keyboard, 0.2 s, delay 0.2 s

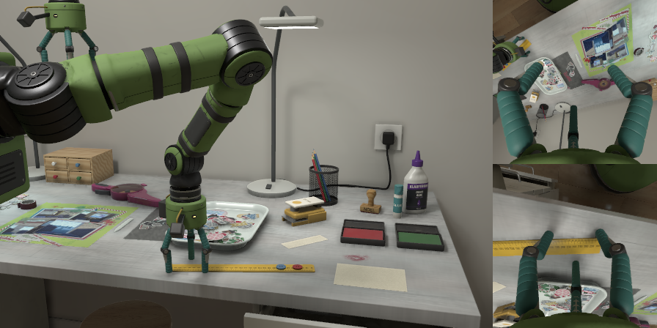R -127 450 973, 0 100 0, -88 0 -47, 73. L -391 54 1121, 0 100 0, -99 0 15, 102. Camera 464, 0 23 97, 100 1 0

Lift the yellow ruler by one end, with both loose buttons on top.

-
